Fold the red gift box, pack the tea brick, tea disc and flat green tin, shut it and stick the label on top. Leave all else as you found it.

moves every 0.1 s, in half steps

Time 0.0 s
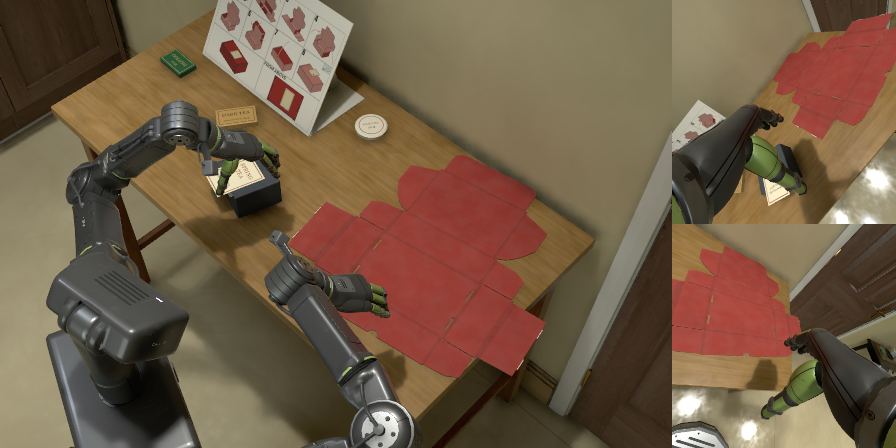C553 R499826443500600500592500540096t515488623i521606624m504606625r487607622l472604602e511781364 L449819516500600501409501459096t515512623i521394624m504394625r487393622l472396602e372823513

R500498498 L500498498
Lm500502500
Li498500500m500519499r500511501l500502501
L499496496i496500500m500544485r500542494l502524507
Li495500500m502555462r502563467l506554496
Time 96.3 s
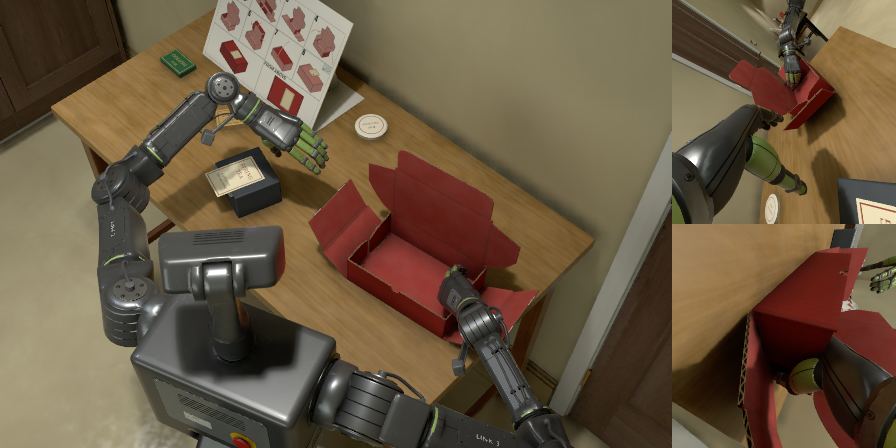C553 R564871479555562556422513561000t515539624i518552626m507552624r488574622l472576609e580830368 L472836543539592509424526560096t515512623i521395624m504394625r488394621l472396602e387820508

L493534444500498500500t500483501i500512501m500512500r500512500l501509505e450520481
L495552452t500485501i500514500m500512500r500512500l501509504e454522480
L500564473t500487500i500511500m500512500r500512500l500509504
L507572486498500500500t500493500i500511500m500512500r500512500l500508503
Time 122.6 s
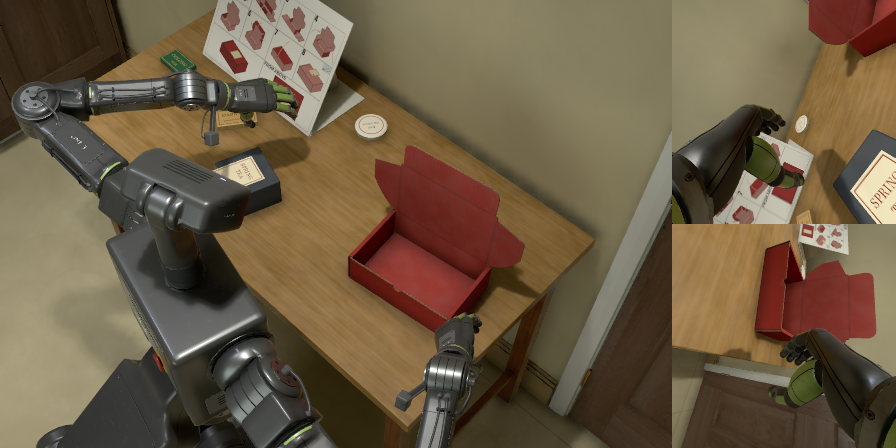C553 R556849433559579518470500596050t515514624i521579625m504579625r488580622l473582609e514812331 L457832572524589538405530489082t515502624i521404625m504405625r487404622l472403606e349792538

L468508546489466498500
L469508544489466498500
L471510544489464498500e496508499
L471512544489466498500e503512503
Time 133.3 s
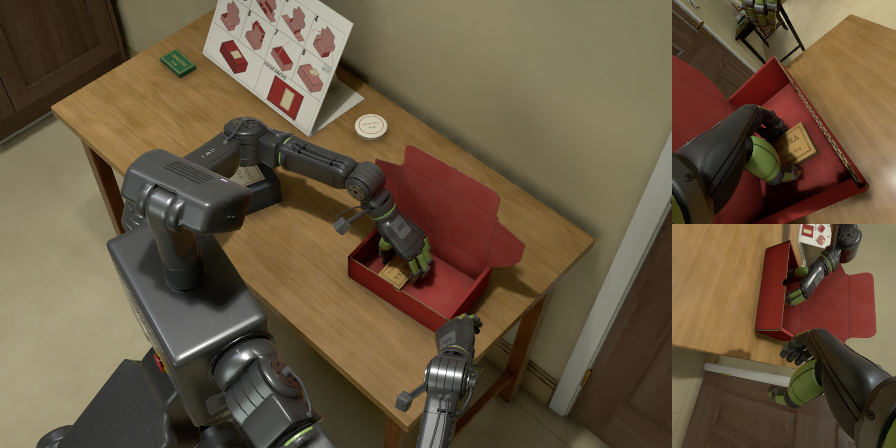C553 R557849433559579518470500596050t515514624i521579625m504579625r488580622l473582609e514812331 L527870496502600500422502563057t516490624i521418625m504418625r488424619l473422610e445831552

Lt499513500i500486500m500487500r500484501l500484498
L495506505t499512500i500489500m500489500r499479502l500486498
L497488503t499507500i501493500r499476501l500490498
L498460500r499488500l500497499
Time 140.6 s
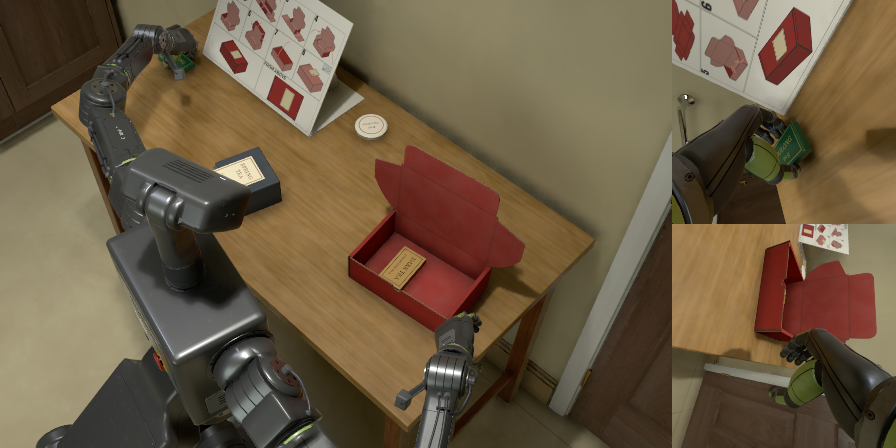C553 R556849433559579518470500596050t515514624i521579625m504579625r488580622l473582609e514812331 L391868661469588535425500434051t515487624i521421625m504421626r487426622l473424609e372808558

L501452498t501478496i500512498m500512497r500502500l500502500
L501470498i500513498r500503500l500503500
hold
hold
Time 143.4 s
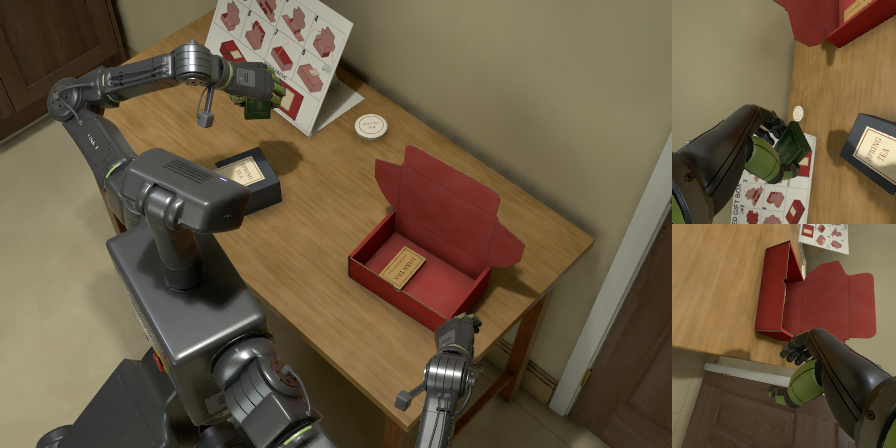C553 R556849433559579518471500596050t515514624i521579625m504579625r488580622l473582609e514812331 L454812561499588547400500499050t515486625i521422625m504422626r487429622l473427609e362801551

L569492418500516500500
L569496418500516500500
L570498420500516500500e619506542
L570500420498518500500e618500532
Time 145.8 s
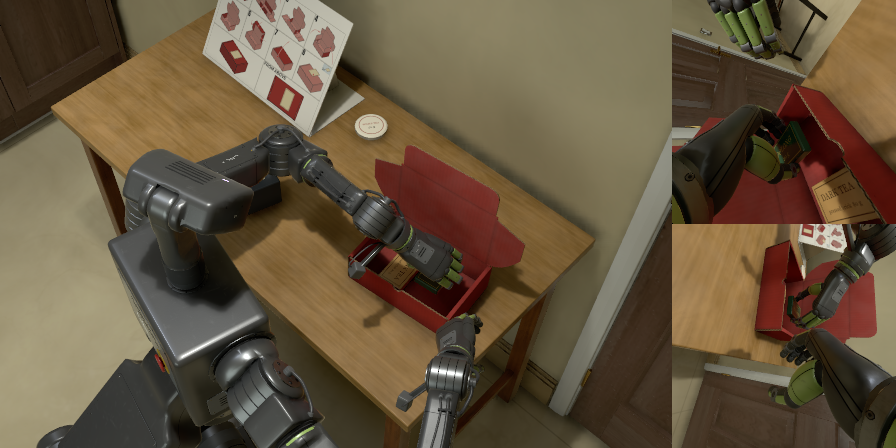C553 R557849433559579518470500596050t515514624i521579625m504579625r488580622l473582609e514812331 L544857483529588537422500563050t515486625i521422625m504422626r487429622l473427609e464824539

L499574506
L499558504
L499538502
L498526500e496506501
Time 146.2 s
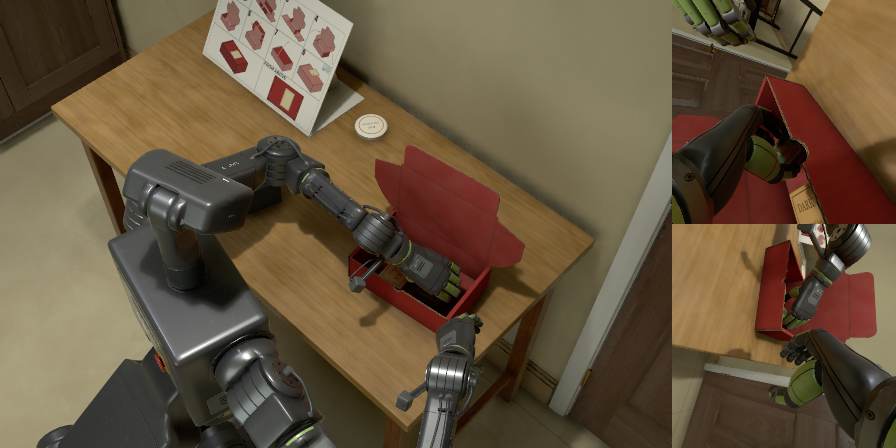C553 R557849433559579518470500596050t515514624i521579625m504579625r488580622l473582609e514812331 L544869484530588537422500563050t515486625i521422625m504422626r487429622l473427609e462831538

L497522503e498504500
L497510503e498506499
hold
hold
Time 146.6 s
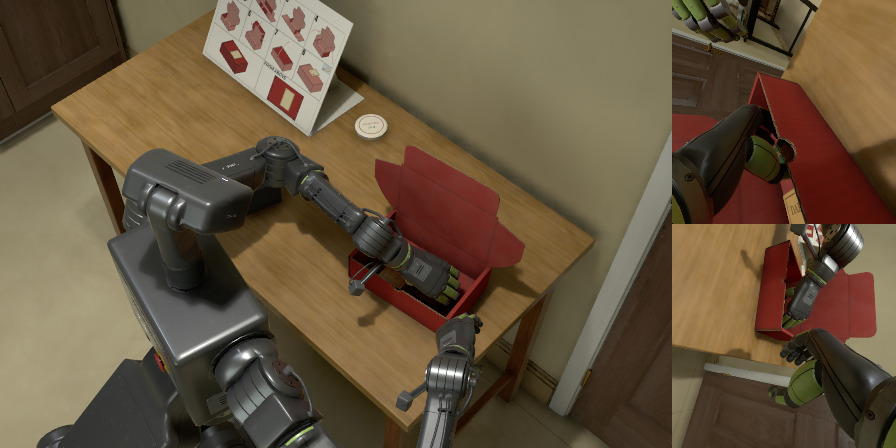C553 R557849433559579518470500596050t515514624i521579625m504579625r488580622l473582609e514812331 L544871484530588537422500563050t515487625i521422625m504422626r487429622l473427609e461832539

L498500500
Lt502483498i499509499m500509498
L498498500t501494500i500503500m500503500
Lt500501500i500499500m500499500r500499500l500499500
Lt499503500i500497500m500496500r500496500l500496500
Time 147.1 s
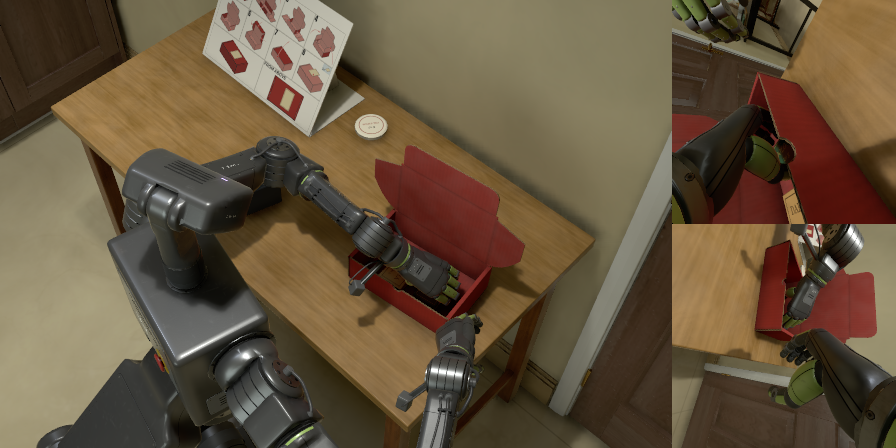C553 R557849433559579518470500596050t515514624i521579625m504579625r488580622l473582609e514812331 L544871484530588537422500563051t516488625i521422625m504422626r487429622l473427609e461832538

L498492500t499504500i500495500m500495500r500494500l500494500
L498476499t500515499i500482500m500484499r500480500l500481499
L498454499t500513499i500485500m500486499r500479500
L498430499t500508500i500491500
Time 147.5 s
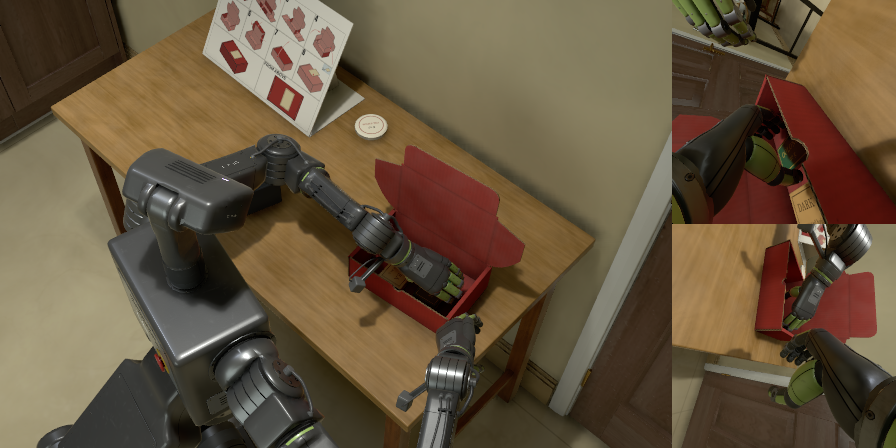C553 R557849433559579518470500596050t515514624i521579625m504579625r488580622l473582609e514812331 L544867484530588537422500563072t515497625i521409626m504411626r487416622l472413609e462830539

L494414499t500501500m500498500r500494499l500495498
L487406499498498500500i500501500
L478406501498494500500t500499500
L455414508496486501500e497454515
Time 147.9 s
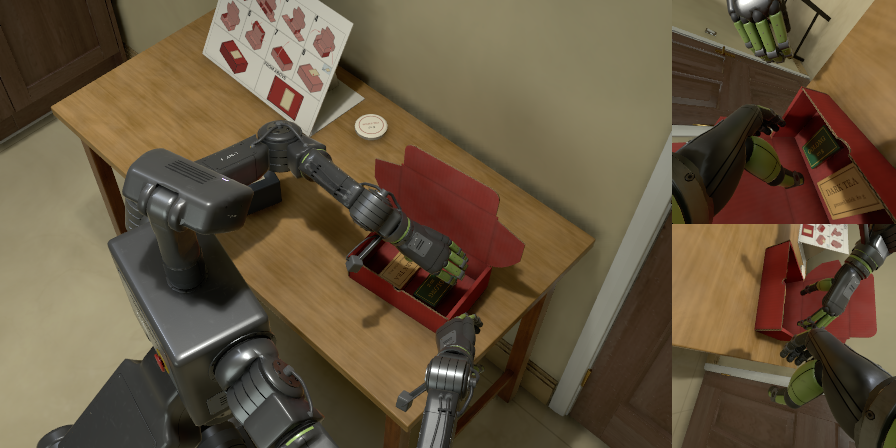C553 R557849433559579518470500596050t515514624i521579625m504579625r488580622l473582609e514812331 L542847483529588537421501561080t515501624i521406625m504406625r487405621l472404607e465820540

L432424518492478500500e484458526
L416438528492474500500e473472533
L410450535492474500500e465480535
L409456544492474500500
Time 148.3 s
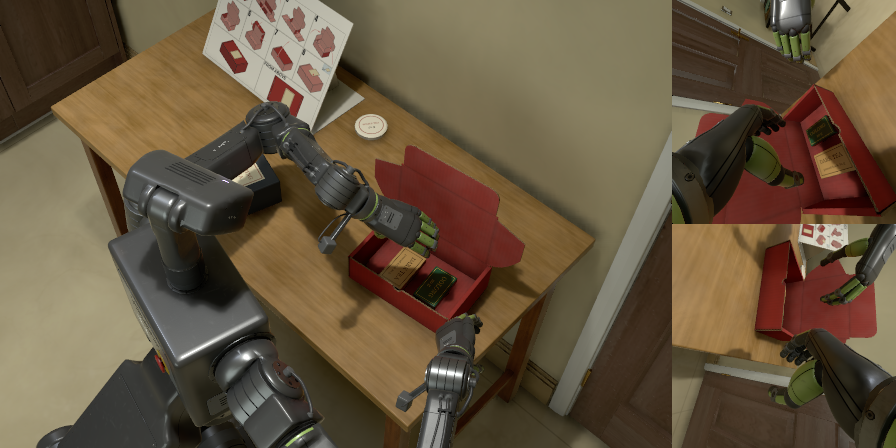C553 R557849433559579518470500596050t515514624i521579625m504579625r488580622l473582609e514813331 L527834488524590536413504548080t515501624i521406625m504406625r487405621l472404607e458813547

L411462551490474500500
L413466559490472500500
L419466566492472500500
L425466575492474502500
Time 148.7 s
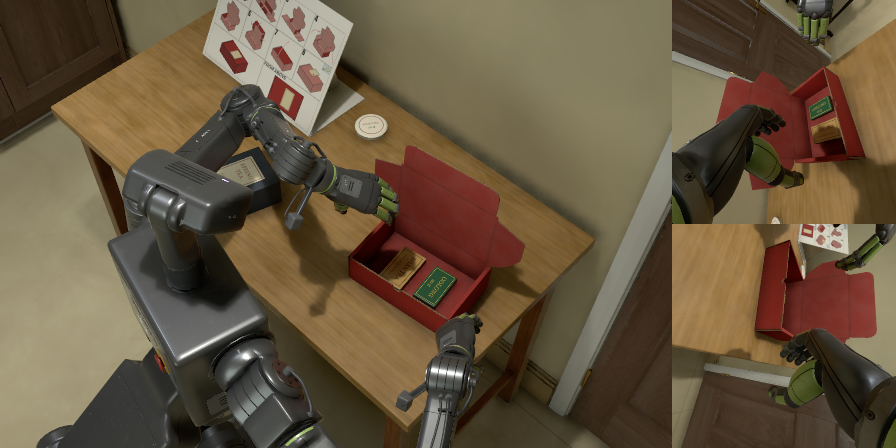C553 R557849433559579518470500596050t515514624i521579625m504579625r488580622l473582609e514812331 L506825501518593533404509527080t515501624i521406625m504406625r487405621l472404607e445811556

L433470581490474502500
L443472589490472500500
L453476597492474500500
L466480602492474500500
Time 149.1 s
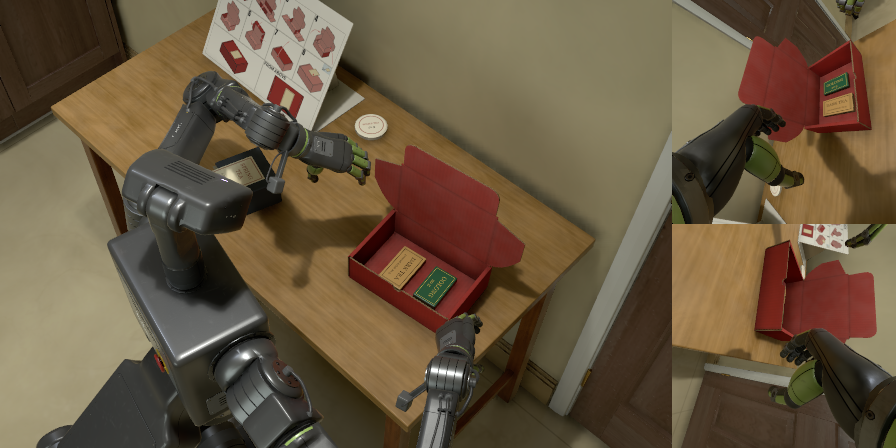C553 R557849433559579518470500596050t515514624i521579625m504579625r488580622l473582609e514812331 L493819520512595529401510508080t515501624i521406625m504406625r487405621l472404607e425810564

L477482606492474500500e412494512
L488486607492474500500
L499492609492474500500
L509500609492474500500
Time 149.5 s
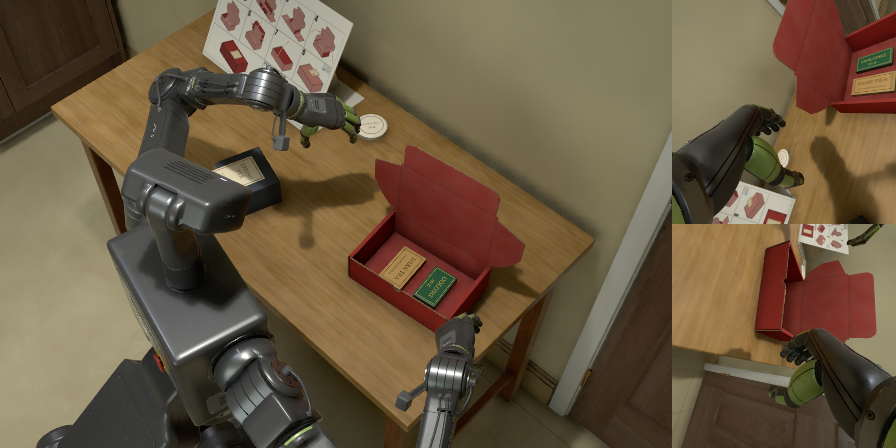C553 R557849433559579518470500596050t515514624i521579625m504579625r488580622l473582609e514812331 L490817543507597524401510487080t515501624i521406625m504406625r487405621l472404607e408809566

L519506607491474498500
L524514605491474498500
L530518604494474499500
L537526598494474499500
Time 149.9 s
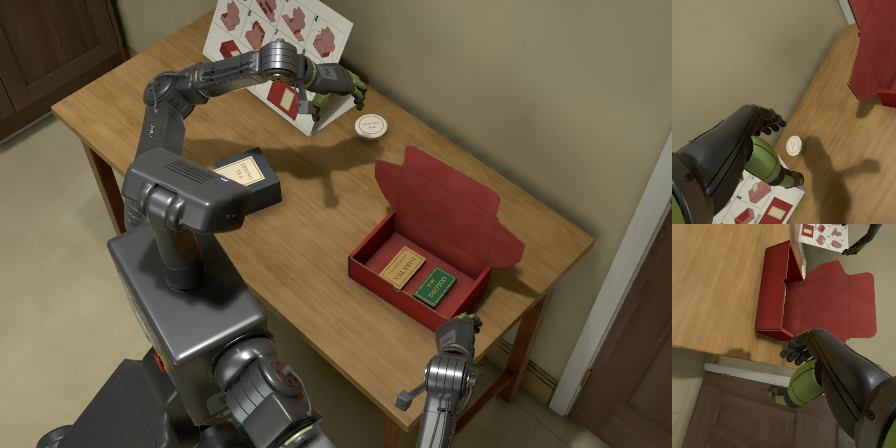C553 R557849433559579518470500596050t515514624i521579625m504579625r488580622l473582609e514812331 L494819564503598519405509470080t515501624i521406625m504406625r487405621l472404607e407811566

L542534593493474497500
L543542587493474497500
L543552580493474497500
L543562572493474497500
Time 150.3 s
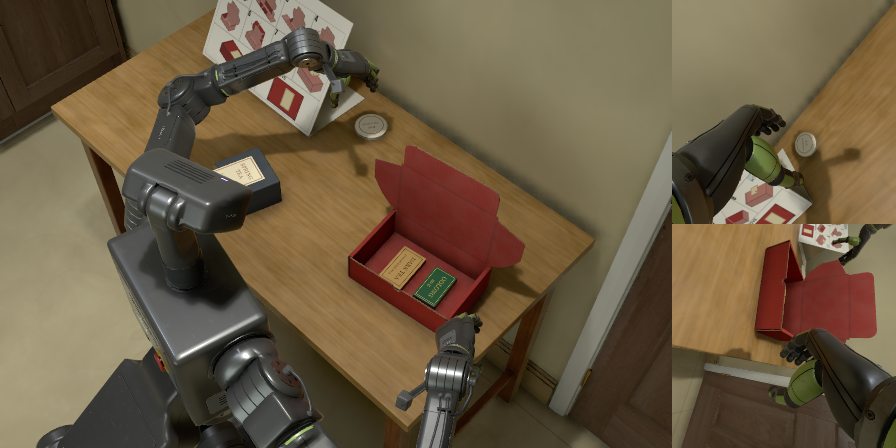C553 R557849433559579518470500596050t515514624i521579625m504579625r488580622l473582609e514812331 L504829586501599512414507449080t515501624i521406625m504406625r487405621l472404607e414815565

L542570566494474499500e541516492
L539582555494474499500
L533588544493474497500
L523588530493476497500
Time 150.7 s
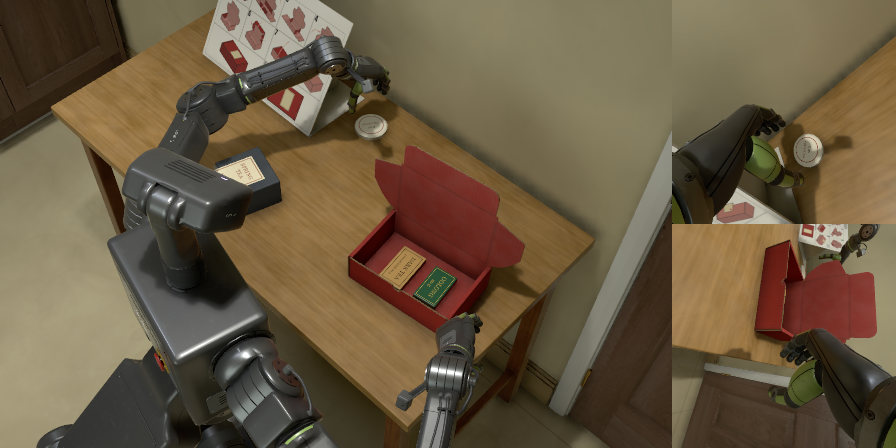C553 R557849433559579518470500596050t515514624i521579625m504579625r488580622l473582609e514812331 L512846599499600505426503433080t515501624i521406625m504406625r487405621l472404607e423820563

L517582519495478497500
L512574509496482499500
L508562506496484499500
L502536501
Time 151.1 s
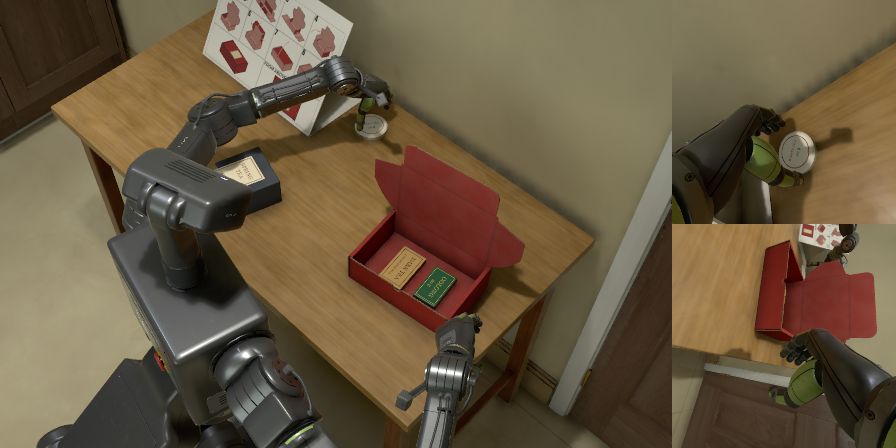C553 R557849433559579518470500596050t515514624i521579625m504579625r488580622l473582609e514812331 L515863602500600500437500423080t515501624i521406625m504406625r487405621l472404607e428826561

hold
hold
hold
hold
L500498500
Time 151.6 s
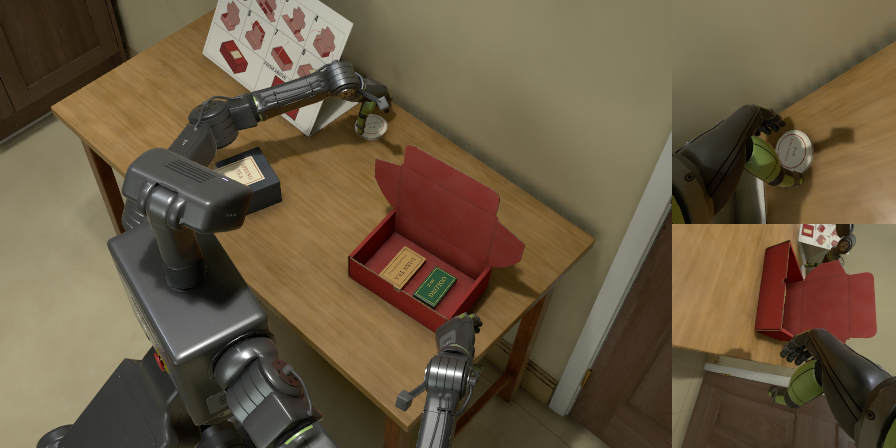C553 R557849433559579518470500596050t515514624i521579625m504579625r488580622l473582609e514812331 L515865602500600500437500422080t515501624i521406625m504406625r487405621l472404607e427827560

L500500500t500511499i500490500m500488500r500488500l499491496
L501504498i500491500
L501510496
L499516496i500497499l500498499
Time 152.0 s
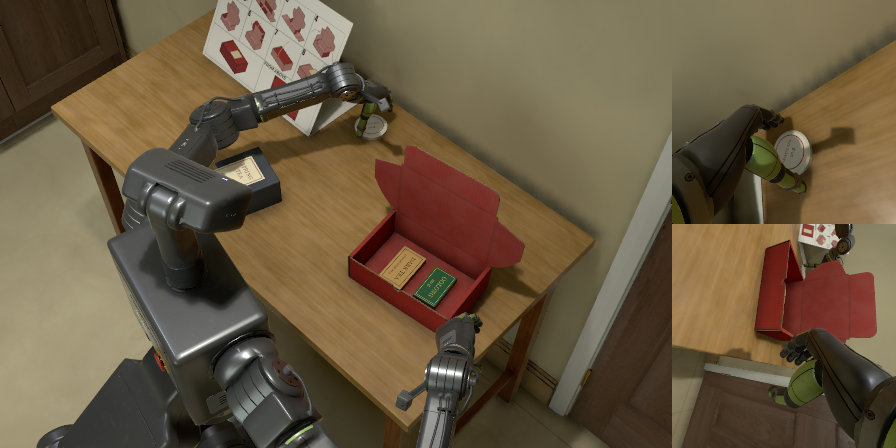C553 R557849433559579518470500596050t515514624i521579625m504579625r488580622l473582609e514812331 L516866602500600500437500422096t515511623i521396625m504395626r487394621l471396602e428827560

L498520499
L498520500t500501500
L498520500
L498520499
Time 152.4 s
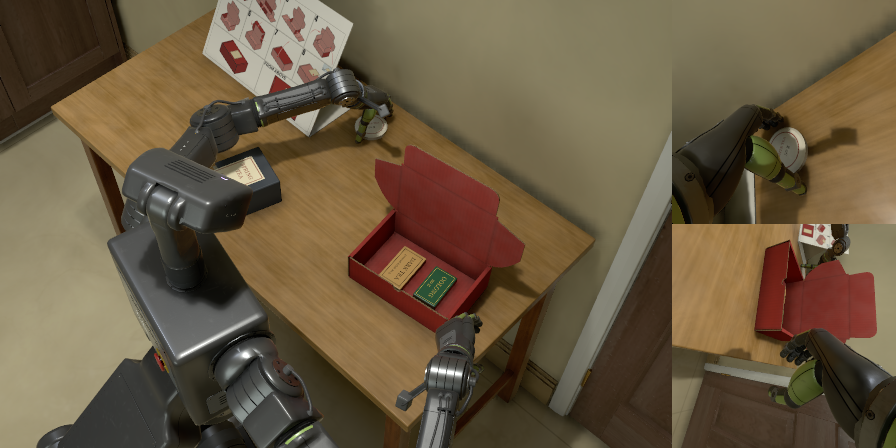C553 R557849433559579518470500596050t515514624i521579625m504579625r488580622l473582609e514812331 L516871602500600500437500422096t515512623i521395624m504394625r487393621l472396602e428829559

L498516499
hold
hold
hold
